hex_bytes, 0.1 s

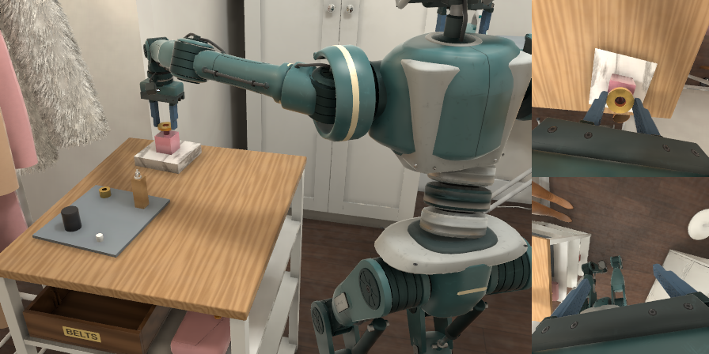R 498 348 1346, 0 100 0, 97 0 24, 110. L -283 587 1352, -1 100 0, -94 -1 35, 45. Base. Camera 700, 0 49 87, 100 0 0

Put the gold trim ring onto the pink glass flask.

8008008008008008000007FE7FF805800800800AF6800800800
